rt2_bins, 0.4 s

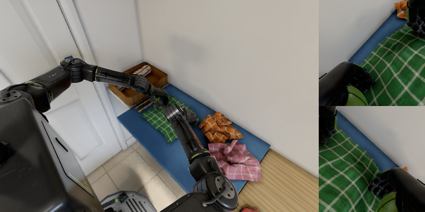R 553 34 21, 0 0 -100, 99 11 0, 43, tips 15 18 124, 21 75 125, 4 75 125, -13 76 122, -27 77 110. L 566 215 19, 0 0 -100, -97 24 0, 42, tips 15 -18 125, 21 -75 126, 4 -76 126, -13 -76 122, -28 -78 109. Base. Camera 162 -265 669, 44 54 -72, 75 -66 -4

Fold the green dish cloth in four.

0 128 128 121 128 128 128 142 128 128 128 128 128 128 128 128 128 128 128 128 128 128 128 128 128 121 128 128 128 143 128 128 128 128 128 128 128 128 128 128 128 128 128 128 128 128 128 128
